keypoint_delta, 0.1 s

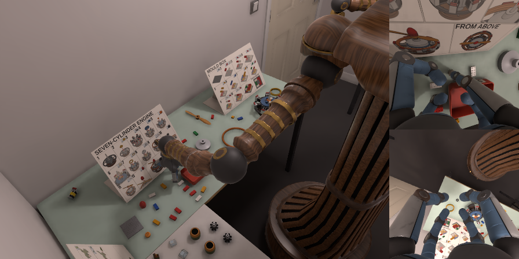R 649 849 1389, 0 100 0, -90 0 -44, 43, tips 0 -32 179, 32 0 179, 0 31 179, -32 0 179. L -189 1126 901, 0 94 34, 0 -34 94, 15, tips 0 0 179, 34 0 132, 0 -34 132, -34 0 132. Base. Camera 1965, -6 70 72, 100 9 0

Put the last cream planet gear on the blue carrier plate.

R500500500497500498505500502t500499500i500500500m500500500r500500500 L501509500498502496499499504i500500500m500500500r500500500 B500500500
